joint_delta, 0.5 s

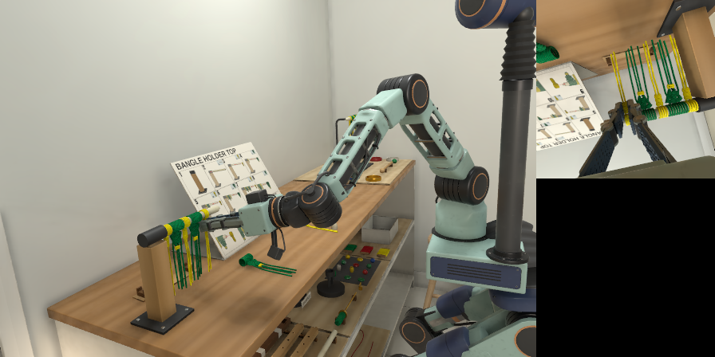R joints -62 40 7 88 -96 67 126, 519 509 148, 97 0 -23, 0 100 0, 11. Torso joints 170. Base. Camera -22 1160 423, 49 -85 -21, -87 -49 -8

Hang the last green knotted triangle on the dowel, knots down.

R501499500500503498494511 B500500500
